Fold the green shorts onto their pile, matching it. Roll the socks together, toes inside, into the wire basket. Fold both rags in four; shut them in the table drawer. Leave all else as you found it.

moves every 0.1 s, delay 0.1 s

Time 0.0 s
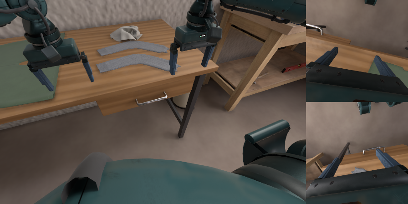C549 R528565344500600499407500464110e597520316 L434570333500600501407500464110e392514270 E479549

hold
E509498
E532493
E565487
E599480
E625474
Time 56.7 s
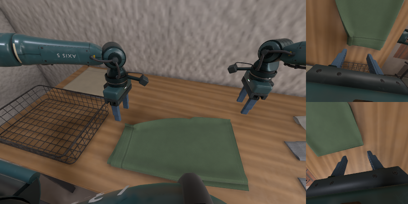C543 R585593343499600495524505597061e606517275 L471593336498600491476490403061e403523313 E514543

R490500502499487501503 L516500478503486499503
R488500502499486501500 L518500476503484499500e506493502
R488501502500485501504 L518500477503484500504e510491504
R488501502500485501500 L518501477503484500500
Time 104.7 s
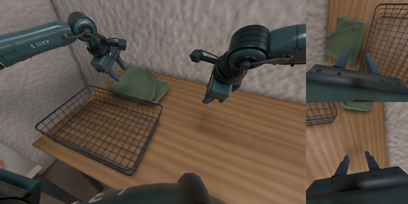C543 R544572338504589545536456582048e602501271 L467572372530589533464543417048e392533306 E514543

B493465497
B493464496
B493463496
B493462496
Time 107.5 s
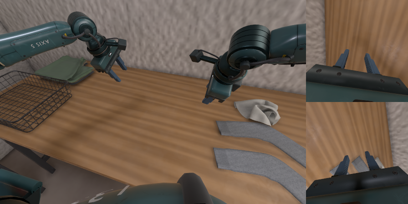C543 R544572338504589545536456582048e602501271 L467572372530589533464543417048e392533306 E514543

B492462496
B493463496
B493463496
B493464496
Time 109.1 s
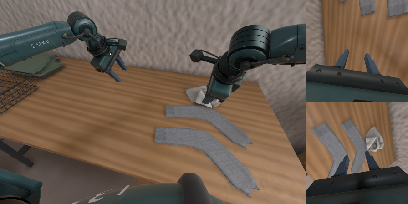C543 R544572338504589545536456582048e602501271 L467572372530589533464543417048e392533306 E514543

B496480498
B497481498
B497482498
B497483498
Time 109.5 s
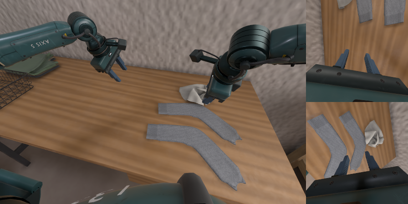C543 R544572338504589545536456582048e602501271 L467572372530589533464543417048e392533306 E514543

B497485498
B497487499
B498489499
B498490499
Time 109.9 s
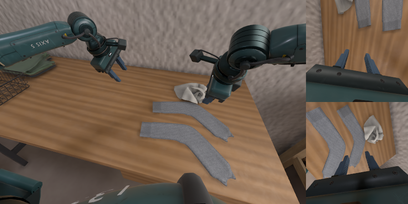C543 R544572338504589545536456582048e602501271 L467572372530589533464543417048e392533306 E514543

B498491499
B499493499
B499495499
B499497500
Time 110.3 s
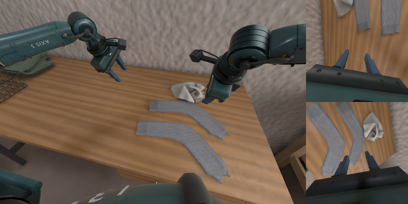C543 R544572338504589545536456582048e602501271 L467572372530589533464543417048e392533306 E514543

R500500500 B499498500
hold
hold
hold
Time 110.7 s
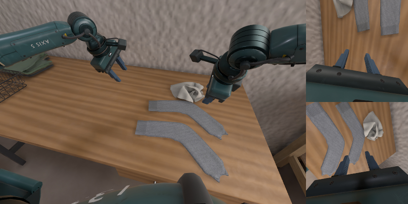C543 R544572338504589545536456582048e602501271 L467572372530589533464543417048e392533306 E514543

hold
hold
E494502
E473506
E448512
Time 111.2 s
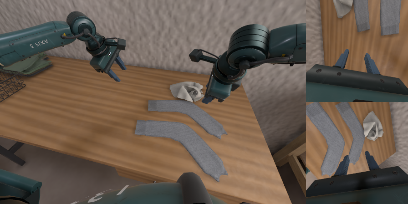C543 R543572338503589545536456583048e601501272 L465572372530589533465543417048e391533305 E514543

E432516
E439514
hold
hold
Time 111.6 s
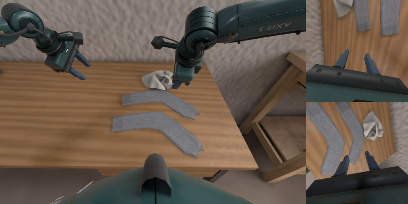C546 R515571347492589545514456589048e588500297 L431571360521589540486543411048e376531277 E499546

hold
hold
hold
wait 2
R503501501499497499500 L502501501499503501500
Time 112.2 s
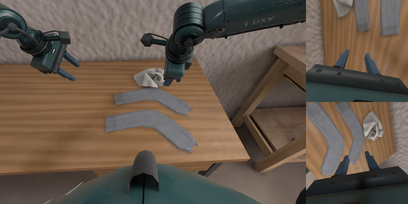C547 R511571347491589545511456589048e585500301 L427571357519589540490543410048e374531273 E497547

R506503502497495498500 L505503503498506503500
R510505503496492496500 L509505505497510505500
R513507504495489495500 L511507507496512507500
R515509504494488495500 L511509507496513508500
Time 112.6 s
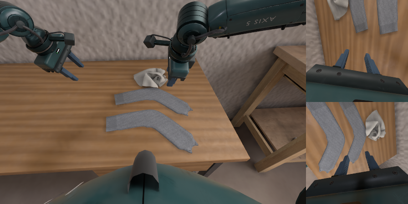C547 R514572348490591540501460592048e587501300 L429572359519592535478539411048e376531276 E497547

R514510503494488495500 L512510507496513507500
R513512503494488495500 L512512506496514507500
R513512503494488495500 L511513506496514507500
R513514503494488495500 L511513507496513508500
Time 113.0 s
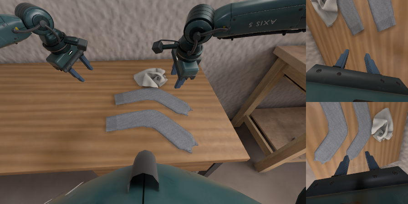C547 R520577350491595530482469593048e590505301 L434577362515595526457530415048e383531284 E497547

R513514503494488494500 L511513507496513508500
R513515503494488494500 L512515506496514507500
R512515502494488495500 L511516506496513507500
R512516502494488495500 L511517506495513507500
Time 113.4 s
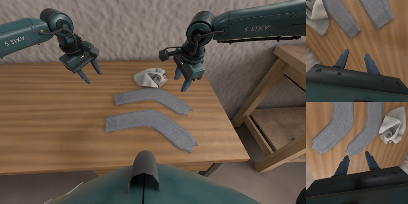C547 R525583351494598520463479591048e591509302 L439583364509598518438519424048e390532291 E497547

R512517502494488495500 L512516506496513507500
R511518502495488495500 L512517506496514507500
R510518502495488496500 L511517506496514506500
R510519502495488497500e498509504 L512519506496515504500
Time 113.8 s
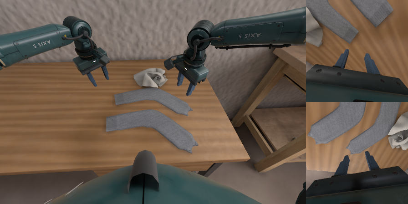C547 R530590352498599511446489584048e591514304 L444590367501599511423508437048e399533298 E497547

R510521502496489498500e499509503 L513521506497515502500
R509523502497489499500 L514524506497515501500
R508525501497489499500 L514525506497515500500
R509526501497490499500 L513526506497516500500
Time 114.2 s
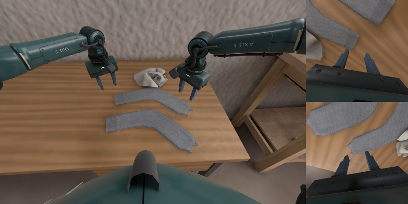C547 R534599352499600505433496574048e591518305 L449599369500600505411502455048e407537303 E497547

R508527501497490499500 L513527505497515500500
R506523501497491499500 L511523504497512500500
R504517501498494500500 L508516503498509500500
R502508501499497500500 L504508502
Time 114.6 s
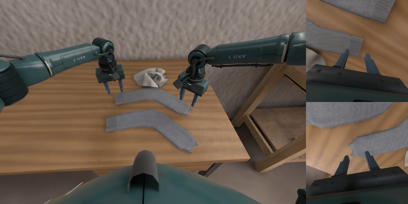C547 R537609352500600500423500564048e590524307 L454609371500600500404500473048e415543306 E497547

hold
hold
hold
R500503500 L499502500
R499506499 L499505500500500501500
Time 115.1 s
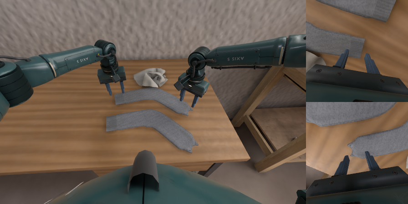C547 R537610353500600500422500563048e590526307 L455611371500600500403500476048e417544307 E497547

R499509499 L499510499
R499511500 L500512499
R500512500 L500513498
R499513500 L500512499
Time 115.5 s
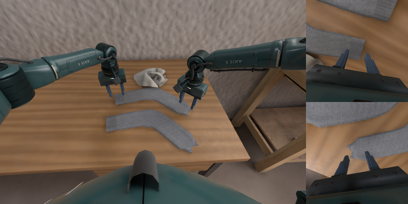C547 R537614352500600500422500563048e590527308 L455614371499600500403500476048e418545307 E497547

R499510500 L500510499
R499507500 L499507499
R500504500
L500501500
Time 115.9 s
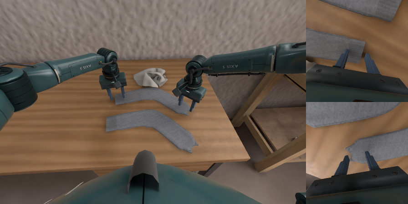C547 R536618352500600500422500563048e589530308 L455618370499600500403500476048e418547306 E497547

hold
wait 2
R500501500 L500501500
R500502500 L500503500
R500503500 L500504500
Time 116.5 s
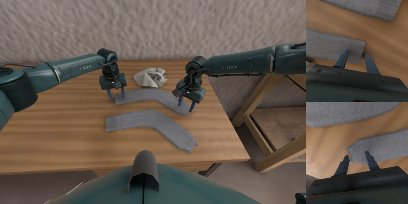C547 R537619352500600500422500563048e589530309 L454619371500600500403500476048e418548306 E497547

R500504500 L500504500
R500504500 L500503500
R500503500500500500492 L500503500500500500492
R500502500
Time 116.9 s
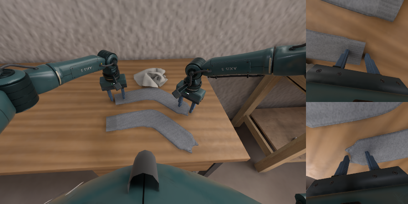C547 R537620352500600500422500563048e588531309 L455620370500600500403500476048e418548306 E497547

hold
R500501500 L499502500
R500502500 L499503500
R500503500
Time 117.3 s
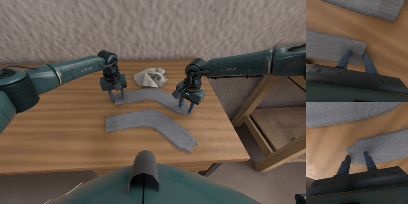C547 R537621352500600500422500563040e588531309 L455620371500600500403500476040e418549306 E497547

R500504500
R500504500 L499504500
R500505500
hold
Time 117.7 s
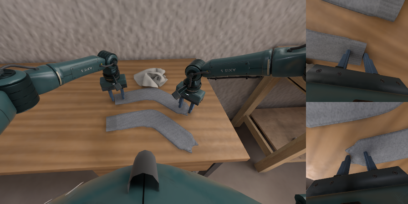C547 R537622353500600500422500563040e588532309 L455620371500600501403500476040e418549307 E497547

R500504500
hold
hold
L499504500499500501500
R500503500
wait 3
R500504500
hold
L499503500
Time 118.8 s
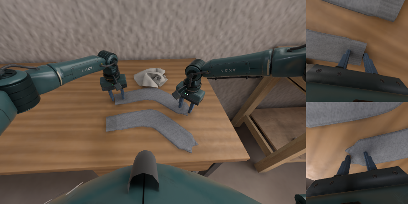C547 R536622353500600501422499563040e588532309 L455620371500600500403500476040e419549307 E497547

L499504500
hold
hold
R500503500
hold
hold
R500504500
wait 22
R500503500499500500490 L499505500500500501490
hold
R501504499 L498504499499500501500
L497504499499500501497
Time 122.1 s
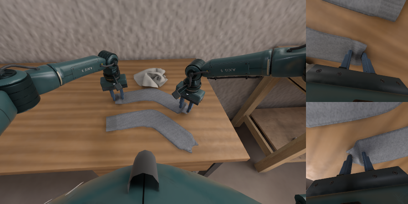C547 R536621353499600500422499563030e588532309 L455620371500600501403500476030e419549307 E497547

hold
hold
R501504499499500499497
R501504499499500499490
hold
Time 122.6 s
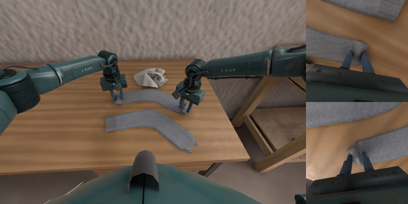C547 R536621353499600500422499563028e588532309 L455620371500600501403500476028e419549307 E497547

R501504499499500499509 L498504500499500501503
hold
L499505500500500501497
R501504499500500500500 L499504500
